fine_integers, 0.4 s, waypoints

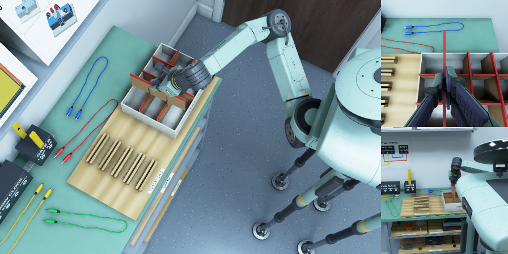R 742 80 186, 57 -3 -82, -6 -100 0, 3. Base. Camera 414 674 1489, 11 -36 -93, -91 -41 5
74200,8022,18560,29783,-934,9419,317,0,0,0

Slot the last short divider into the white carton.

74189,8035,18070,29763,-1035,9400,1,-8,19,0
